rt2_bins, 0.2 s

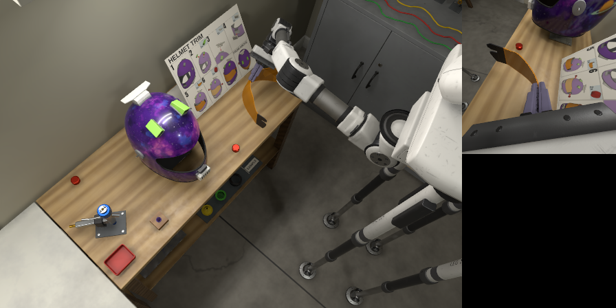R 784 -173 904, 10 74 -66, 92 19 35, 2. Base. Camera 438 711 2083, 18 -41 -89, -86 -51 5

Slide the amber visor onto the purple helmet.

0 104 135 128 128 129 150 255 128 128 128
